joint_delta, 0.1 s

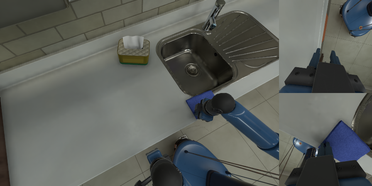R joints 19 -14 118 -4 -103 -19, 333 -316 19, 0 -7 -100, 0 -100 7, 6. L joints -30 19 91 4 -104 -104, 500 -43 85, 7 -12 -99, -70 70 -14, 36. Torso joints 795. Camera 577 -65 698, 11 -36 -93, -95 -31 1

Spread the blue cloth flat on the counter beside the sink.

R504501498500501495502 L500500499500500500500
